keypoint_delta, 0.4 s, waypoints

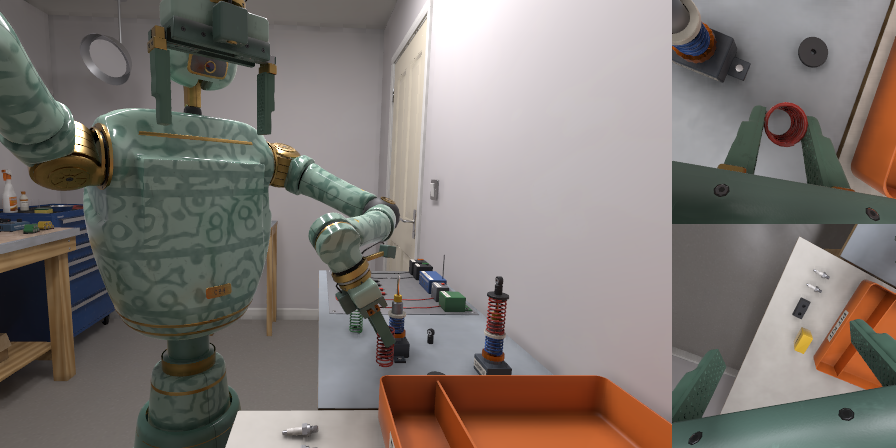R -139 -61 447, 0 100 0, 76 0 65, 110. L 97 293 666, 47 88 9, 21 -1 -98, 32. Base. Camera 1242, 0 13 99, 100 -3 0

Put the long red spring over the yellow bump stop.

R500500501500500499500500499 L526363572495499533507499473 B500500500
